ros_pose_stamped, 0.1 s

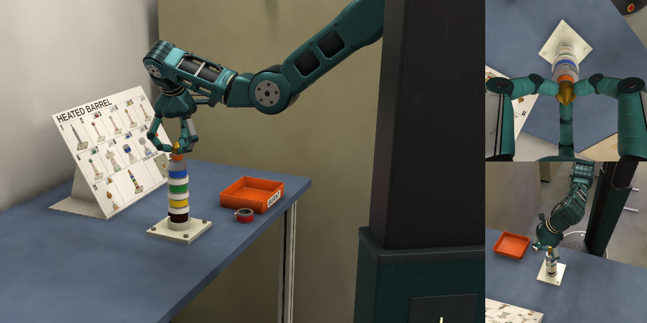R 392 424 207, -1 0 -100, -92 38 1, 21, tips 0 -19 135, 16 9 135, -16 9 136. Base. Camera -1011 436 652, 94 -11 -32, -12 -99 0
pose: {position: {x: 0.3924, y: 0.4243, z: 0.2070}, orientation: {x: 0.556, y: -0.831, z: -0.004, w: 0.004}}
gripper: {position: 0.0211}
thumb: {thumb_x: 0.0000, thumb_y: -0.0191, thumb_z: 0.1353}
index: {index_x: 0.0163, index_y: 0.0094, index_z: 0.1353}
middle: {middle_x: -0.0162, middle_y: 0.0093, middle_z: 0.1356}
base: {forward: 0.0000, left: 0.0000, turn_left: 0.000}

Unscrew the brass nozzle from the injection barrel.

pose: {position: {x: 0.3924, y: 0.4234, z: 0.2079}, orientation: {x: 0.749, y: -0.662, z: 0.000, w: 0.002}}
gripper: {position: 0.0061}
thumb: {thumb_x: 0.0000, thumb_y: -0.0123, thumb_z: 0.1310}
index: {index_x: 0.0065, index_y: 0.0041, index_z: 0.1288}
middle: {middle_x: -0.0061, middle_y: 0.0039, middle_z: 0.1289}
